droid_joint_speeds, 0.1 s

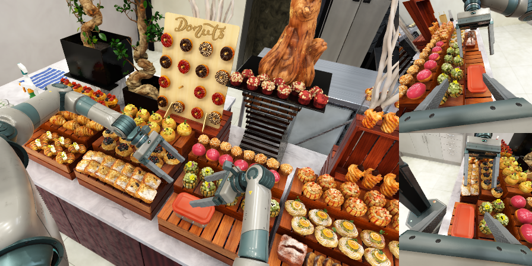R joints 53 24 -44 87 -83 94 -66, 584 -35 311, -32 66 -68, 89 45 1, 116. L joints 63 57 -80 129 -128 38 21, 564 104 319, 44 -67 -60, -85 -53 -3, 104. Torso joints 858. Camera 186 -477 1079, 50 59 -64, 79 -62 5

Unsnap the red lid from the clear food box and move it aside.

[0.00, -0.02, -0.01, -0.02, -0.01, -0.01, -0.01, 0.09, -0.17, 0.00, -0.17, -0.03, -0.09, -0.19, -0.22, 0.19, -0.004]
